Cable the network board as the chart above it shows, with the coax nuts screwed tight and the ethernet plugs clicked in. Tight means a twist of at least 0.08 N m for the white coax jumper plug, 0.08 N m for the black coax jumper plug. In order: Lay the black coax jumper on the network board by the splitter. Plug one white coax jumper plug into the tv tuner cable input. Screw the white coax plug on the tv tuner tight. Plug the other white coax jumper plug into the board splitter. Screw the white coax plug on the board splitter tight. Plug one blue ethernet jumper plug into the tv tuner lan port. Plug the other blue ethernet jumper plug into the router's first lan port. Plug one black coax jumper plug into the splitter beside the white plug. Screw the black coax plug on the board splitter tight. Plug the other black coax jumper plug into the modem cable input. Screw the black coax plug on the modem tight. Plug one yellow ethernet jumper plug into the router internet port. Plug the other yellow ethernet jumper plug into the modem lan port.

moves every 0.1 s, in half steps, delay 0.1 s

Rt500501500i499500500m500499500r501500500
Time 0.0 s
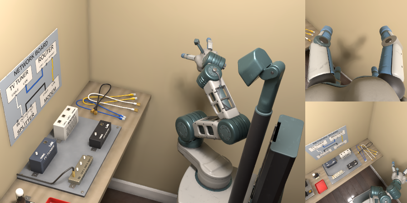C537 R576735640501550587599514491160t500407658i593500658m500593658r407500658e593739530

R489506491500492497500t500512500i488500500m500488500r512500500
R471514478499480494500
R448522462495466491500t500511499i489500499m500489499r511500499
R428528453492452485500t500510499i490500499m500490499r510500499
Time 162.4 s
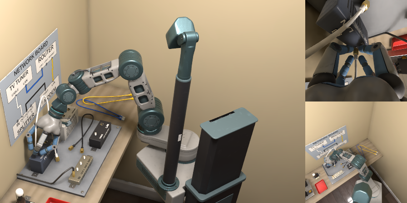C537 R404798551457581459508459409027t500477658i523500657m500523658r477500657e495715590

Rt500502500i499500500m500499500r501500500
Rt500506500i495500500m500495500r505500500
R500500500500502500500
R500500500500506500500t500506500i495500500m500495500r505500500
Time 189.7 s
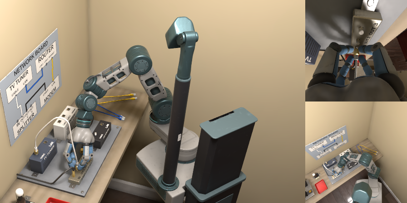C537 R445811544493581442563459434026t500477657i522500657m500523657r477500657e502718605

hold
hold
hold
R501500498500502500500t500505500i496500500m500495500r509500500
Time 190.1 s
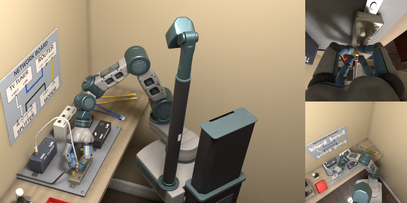C537 R446812544494581442565459436026t500477657i522500657m500523657r477500657e501719605

R500500497500506500500
R500500500500508500500t500505500i495500500r504500500
R502500501500510500500i495500500m500495500r504500500
R503500500500520500500t500499500i495500500m500495500r499500500
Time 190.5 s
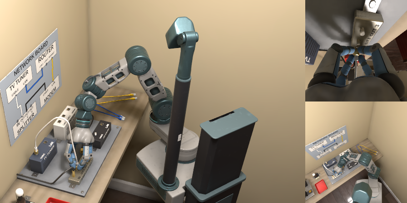C537 R445812544492581442563459434018t500481658i519500657m500519657r483500658e502718605

R504500498500536500500t500505497i493500496m500492496r509500496
R507500498500564500500t500511495i486500492m500485492r516500492
R508502496501588498500t500513494i483500490m500483490r519500490
R509500495501600498500t500513493i481500489m500481488r520500488
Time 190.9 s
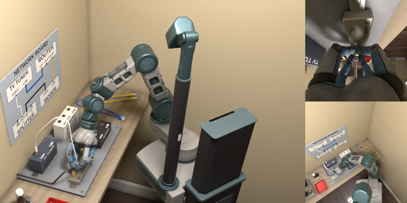C537 R446812544476581447541459419015t500483657i517500657m500517657r484500657e510715604

R509502492500602500500t500514493i479500488m500479487r522500487
R508500491500602500500t500514492i479500487m500478486r523500486
R506498490500602500500
R505498488500604500500
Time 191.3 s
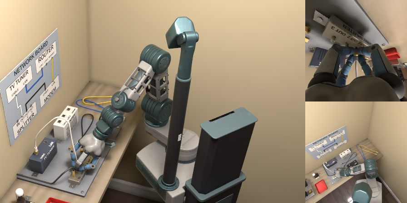C537 R446812544447581477475459412013t500484656i516500657m500516657r485500657e519711597

R502498488500604500500e465526380
R499498489502604501500
R499498489502598501500
R502498491500562500500t500511495i482500490m499482490r519500489
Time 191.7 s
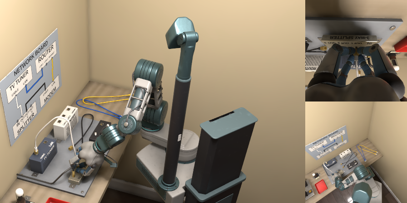C537 R446812543444581514427459446013t500484656i517500657m500516657r485500657e512715573

R502498494t500512494i480500488m499480488r522500487
R503498497500502500500t500513493i479500488m499478487r523500486
Rm499478487
Rm499478487
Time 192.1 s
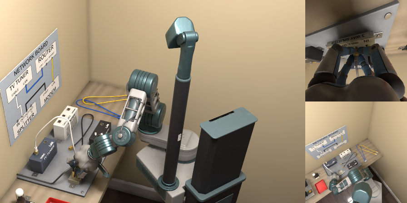C537 R446812543453581534412459477013t500484656i516500656m500516657r485500657e508718564

Rt500510495i484500491m499483490r517500490
R503498497500496500500t500503498i494500497m500494497r506500497
R503498497500490500500t500499500i501500500m500501500r499500500
R504496498500482500500t500497500i503500500m500503500r497500500
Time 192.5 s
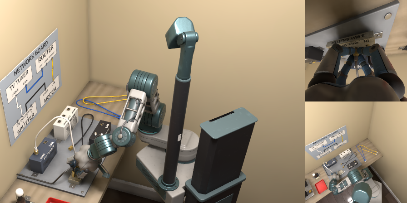C537 R446812543453581534412459477014t500483656i517500657m500516657r485500657e508718564

R503496500500468500500t500497500i504500500m500504500r497500500
R502494504500438500500
R502494510500410500500i501500500m500502500r499500499
R503496513500398500500
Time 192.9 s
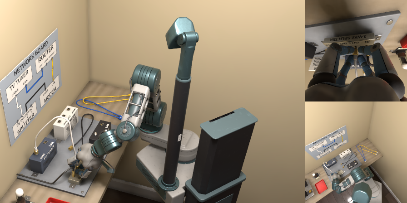C537 R446811542445581521421459454021t500480656i521500657m500520657r481500657e512715573

R502500510500394497500
R501502506500394497500
R496500507500394500500m500502500r499500500
R494498510500394500500i501500500r497500500
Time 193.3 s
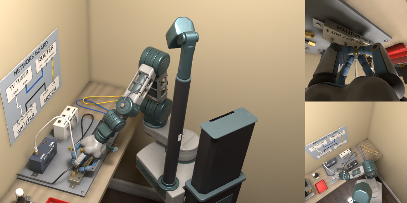C537 R447811543447582478475459412022t500480656i521500657m500520657r481500657e519711597

R491498508498394499500m500501500
R489502507498394499500t500499501m500501501r498500501
R486506507497400500500t500498501i501500501m500501501
R491508505498436499500
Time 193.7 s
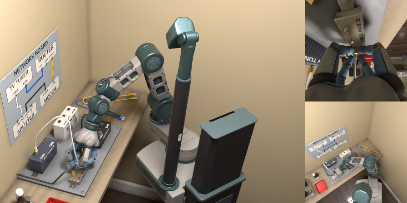C537 R446811544477582447543460420023t500479657i521500657m500522657r478500657e511715604

R497506503498474499500i501500500
Ri501500500
Rm500501500
hold
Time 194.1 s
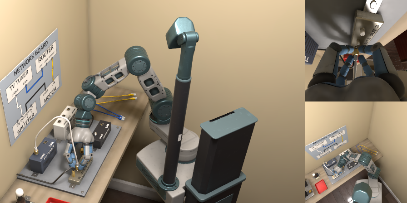C537 R446811544494581441565459436026t500478657i522500657m500522657r478500658e501719605

Rr499500500
R500500500500502500500t500505500i495500500m500495500r505500500
R500500500501504498500
R500500500501506498500t500505500m500495500r505500500
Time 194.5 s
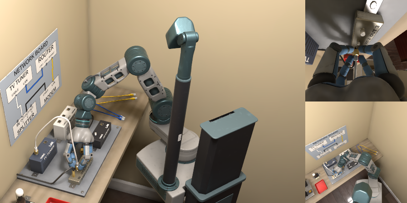C537 R446812544494581441565459436026t500478657i523500657m500523657r477500658e501719605

R501500498500508500500t500505500i495500500m500495500r505500500
R503500500500516500500t500499500i498500500m500495500r505500500
R504500498500526500500t500506497i491500496m500491496r508500496
R505500497500548500500t500512493i483500490m500483490r516500490
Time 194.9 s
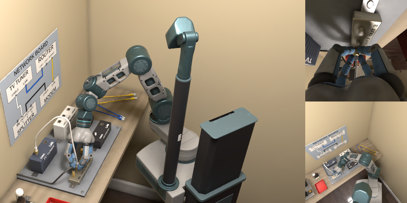C537 R446812544490581442559458431017t500482658i518500658m500518658r483500658e503718605

R508500496500578500500t500517490i477500485m500477485r522500485
R509500495503596500500t500515491i478500486
R511500493503602500500i479500487r521500487
R508500494500602500500t500514493i479500488m500479487
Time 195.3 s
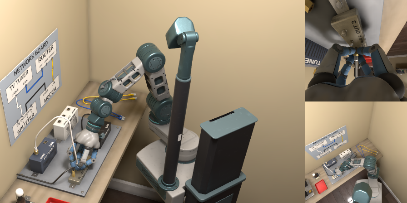C537 R446812544467581452526459413013t500484656i516500656m500516657r485500657e516712602

R508500491499602502500e497504438
R506498490500604500500
R503498490499604502500
R502498488500604500500
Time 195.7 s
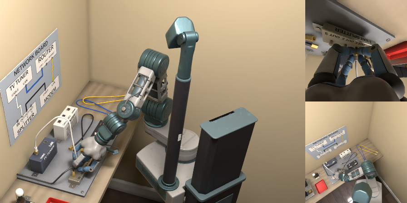C537 R446812543443582493452459423013t500484656i516500656m500516657r485500656e517713589

R499498489500604500500
R501498490500582500500
R501498493502542501500
hold
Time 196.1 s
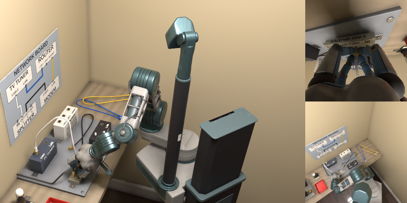C537 R446812543451581532413459472013t500484656i516500657m500516657r485500656e509718566

R503498497
hold
R503498497500498500500t500507496i489500494m500489494r511500494
R503498497500496500500t500499500i499500500m500499500r499500500
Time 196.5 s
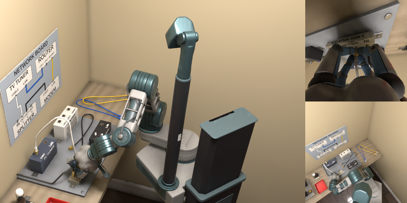C537 R446812543453581535412459476013t500484656i516500657m500516657r485500656e508719564

R504496498500488500500t500498500i502500500m500502500r498500500
R503496500500478500500t500496500i504500500m500504500r496500500
R503496503500454500500
R502494507500422500500
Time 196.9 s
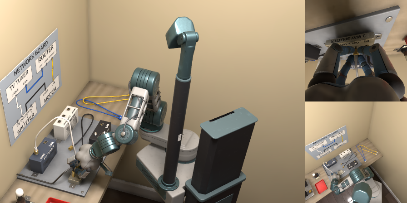C537 R446811542449581528416459465020t500480657i519500657m500519657r481500657e510718567

R503494513498402499500m500502500r498500500
R503498513498396499500i501500500r499500500
R502502507500394497500
R498500506501394498500
